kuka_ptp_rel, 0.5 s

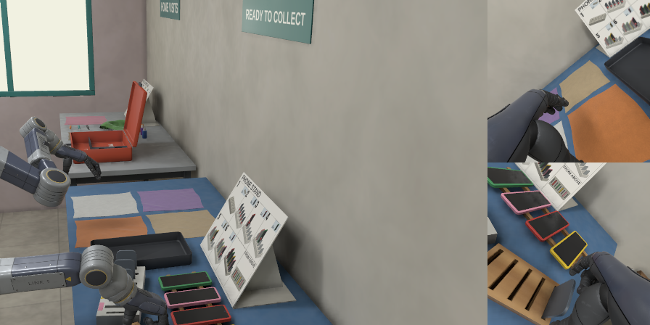R joints 50 64 -67 58 71 -60 -27, 636 -343 86, 0 -1 -100, 91 41 0, 54, tips 15 0 125, 15 94 126, 6 44 74, -10 41 66, -21 39 60. L joints -2 64 77 115 -21 -110 -78, 399 450 202, 17 3 -99, -97 -16 -17, 96, tips 15 12 123, 21 -106 124, 4 -106 125, -13 -107 122, -28 -104 102. Torso joints 583. Base. Camera 658 -1443 820, 16 95 -28, 99 -16 4

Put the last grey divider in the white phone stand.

R: GRIP(41.7)
R: SET_thumb({thumb_x 0.1, thumb_y 6.8, thumb_z 0.0})
R: SET_index({index_x 0.0, index_y -7.2, index_z 0.0})
